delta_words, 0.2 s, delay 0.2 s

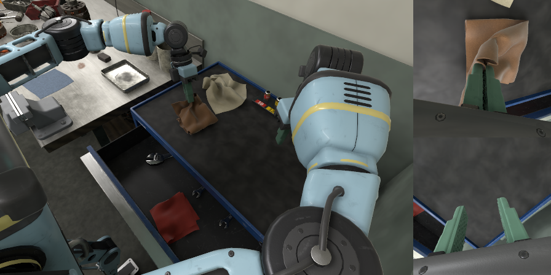R 206 439 358, -2 99 10, 98 1 18, 40. L -51 550 619, 16 94 -29, 45 -33 -83, 2. Base. Camera 761, 1 78 63, 100 -1 0

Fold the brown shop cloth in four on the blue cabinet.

R right 0 L left 7 down 25 away 8 tipnear 4 ccw 1 tipright 2 close 2 B500500500
